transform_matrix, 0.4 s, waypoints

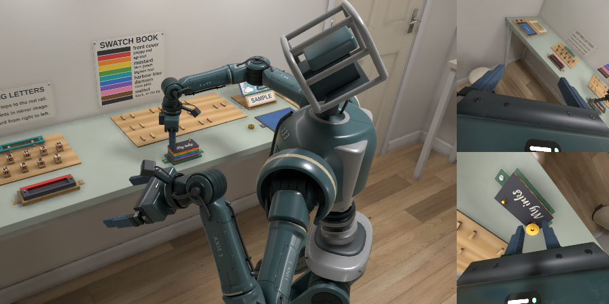R 561 -181 63, -1 -1 -100, -40 92 0, 36. L 367 429 314, 88 0 -48, 9 -98 17, 110. Base. Camera -64 1063 934, 26 -80 -54, -93 -36 7
right matrix: -0.916 -0.400 -0.012 0.561 -0.400 0.916 -0.006 -0.181 0.013 -0.001 -1.000 0.063; gripper: 0.036
left matrix: 0.467 0.092 0.880 0.367 0.196 -0.981 -0.002 0.429 0.862 0.173 -0.476 0.314; gripper: 0.110
base: 0.000 0.000 0.000

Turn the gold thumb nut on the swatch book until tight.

right gripper: 0.012
left matrix: 0.467 0.092 0.880 0.367 0.196 -0.981 -0.002 0.429 0.863 0.173 -0.476 0.315
